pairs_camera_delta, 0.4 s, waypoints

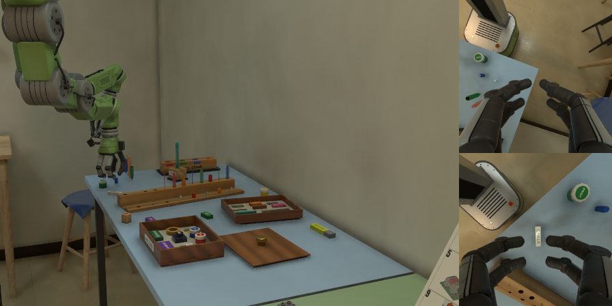R -422 87 1937, 0 98 21, 27 -20 94, 30, tips 18 -23 130, 18 23 130, -18 23 130, -18 -23 130. L -537 -77 2207, -27 96 4, -66 -22 72, 11, tips 18 13 147, 18 -14 147, -18 -26 147, -18 28 147. Base. Camera 572, 1 -98 -21

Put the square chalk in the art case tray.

R: position x=+4 y=+1 z=-3 rotation rx=-0.2 ry=+0.2 rz=+0.5 grip=+1 thumb thumb_x=+0 thumb_y=+0 thumb_z=+0 index index_x=+0 index_y=+0 index_z=+0 middle middle_x=+0 middle_y=+0 middle_z=+0 ring ring_x=+0 ring_y=-1 ring_z=+0 | L: position x=+5 y=-1 z=-4 rotation rx=+0.2 ry=+0.0 rz=+0.3 grip=-1 thumb thumb_x=+0 thumb_y=-1 thumb_z=+0 index index_x=+0 index_y=+0 index_z=+0 middle middle_x=+0 middle_y=+0 middle_z=+0 ring ring_x=+0 ring_y=-1 ring_z=+1 | base forward=+1 left=-3 turn_left=+0.0
